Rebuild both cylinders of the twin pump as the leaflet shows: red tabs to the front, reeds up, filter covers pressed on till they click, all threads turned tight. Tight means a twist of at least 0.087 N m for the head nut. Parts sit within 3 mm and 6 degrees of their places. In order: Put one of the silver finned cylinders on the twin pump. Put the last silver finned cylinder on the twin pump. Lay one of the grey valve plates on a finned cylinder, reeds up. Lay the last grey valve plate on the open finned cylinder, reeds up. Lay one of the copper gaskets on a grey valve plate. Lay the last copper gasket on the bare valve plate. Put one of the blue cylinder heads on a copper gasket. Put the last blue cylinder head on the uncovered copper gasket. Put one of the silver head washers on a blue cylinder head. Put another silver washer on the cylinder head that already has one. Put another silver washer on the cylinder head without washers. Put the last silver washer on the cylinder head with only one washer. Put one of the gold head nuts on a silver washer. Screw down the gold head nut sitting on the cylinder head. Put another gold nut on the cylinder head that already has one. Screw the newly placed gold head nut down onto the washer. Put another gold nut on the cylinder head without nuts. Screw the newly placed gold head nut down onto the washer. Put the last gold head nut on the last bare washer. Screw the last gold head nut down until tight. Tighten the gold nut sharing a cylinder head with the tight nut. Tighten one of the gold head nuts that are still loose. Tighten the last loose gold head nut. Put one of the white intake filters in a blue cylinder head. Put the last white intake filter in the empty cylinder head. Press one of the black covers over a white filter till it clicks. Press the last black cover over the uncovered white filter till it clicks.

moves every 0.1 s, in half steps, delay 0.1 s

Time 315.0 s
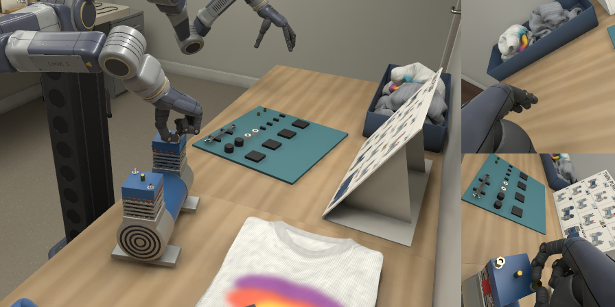C529 R479615461500600501581499558000t511537607i525554608m507544570r490541562l478540556e384572454 L543616645500600500401500516096t515512623i521394624m504394625r487393622l472396602e468620671

hold
Rt506505497i498496497
hold
Rt505506497
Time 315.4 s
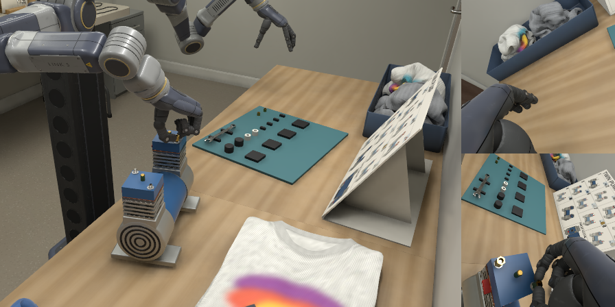C529 R479615461500600501581499558000t516536606i520556608m507544570r490541562l478540556e384572454 L543616645500600500401500516096t515512623i521394624m504394625r487393622l472396602e468620671

Rt502499500i499502500
Rt501498499i498505500
Rt501497499i499505500
Rt498498499i502503500
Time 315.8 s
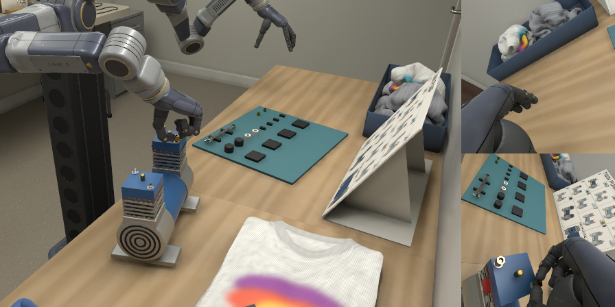C529 R478615461500600501581499559004t518533606i518560608m507544570r490541562l478540556e384572454 L543616645500600500401500516096t515512623i521394624m504394625r487393622l472396602e468620671

Rt493500500i506500500
Rt490501501i509497500
Rt491502501
Rt496504500i503495500
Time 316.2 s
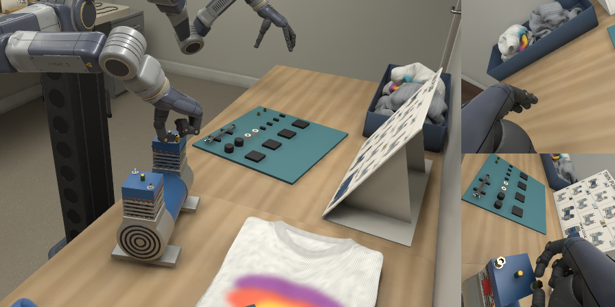C529 R479615461500600501581500558004t510533606i526559608m507544570r490541562l478540556e384572454 L543616645500600500401500516096t515512623i521394624m504394625r487393622l472396602e468620671

Rt501506499i498494499
Rt505508498i496492498
Rt506506499i496494498
Rt505504499
